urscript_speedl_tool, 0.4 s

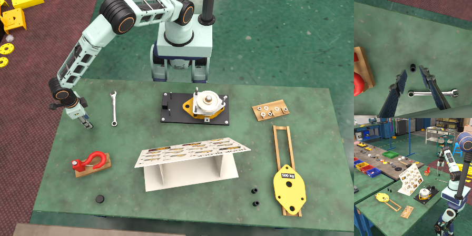R -453 1030 493, 1 100 -1, -41 1 91, 42. Base. Camera 1096, -2 90 44, 100 2 0

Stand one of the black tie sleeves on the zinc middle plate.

speedl(in_tool([0.001, 0.002, 0.074, 0.00, 0.00, 0.00]), a=5)
rq_move(177)
set_base([0.000, 0.000, 0.000])
